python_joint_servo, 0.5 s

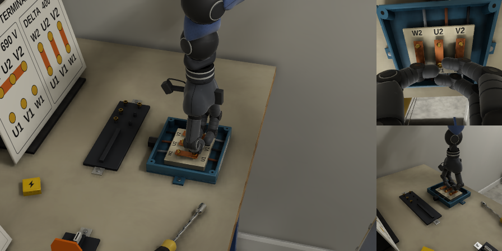R joints 114 37 -123 120 -66 10 -120, 646 -190 833, -4 -2 -100, 33 -94 0, 0, tips 0 -12 158, 15 13 161, -15 2 155. Torso joints 591. Base. Camera -25 680 1718, 50 -62 -60, -77 -64 2
arm.servo_j([1.988, 0.638, -2.155, 2.087, -1.155, 0.171, -2.101])
arm.gripper.move(0.000)
arm.move_thumb(0.000, -0.012, 0.158)
arm.move_index(0.015, 0.013, 0.161)
arm.move_middle(-0.015, 0.002, 0.155)
torso.move(0.591)
base.move(0.000, 0.000, 0.000)

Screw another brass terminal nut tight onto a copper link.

arm.servo_j([1.939, 0.672, -2.084, 2.083, -1.183, 0.158, -1.127])
arm.move_thumb(0.000, 0.004, 0.149)
arm.move_index(0.015, -0.005, 0.152)
arm.move_middle(-0.015, -0.003, 0.153)
